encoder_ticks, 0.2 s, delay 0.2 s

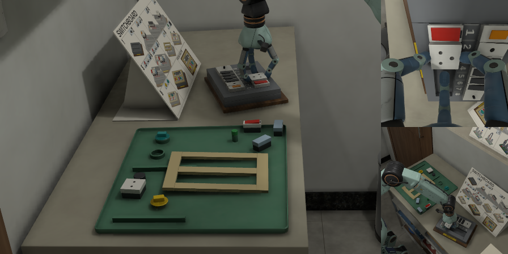R joints 46 35 91 7 46 -38, 372 -404 66, 2 -4 -100, 98 -20 3, 40, tips 0 -32 147, 28 19 147, -16 9 142. Torso joints 267. Base. Camera 293 1327 770, 15 -88 -45, -99 -12 -9
2568,2449,3079,2127,2572,1610,40,0,-32,147,28,19,147,-16,9,142,267,0,0,2048

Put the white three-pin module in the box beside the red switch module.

2568,2450,3081,2127,2569,1610,69,0,-44,146,39,23,146,-34,20,146,267,0,0,2048
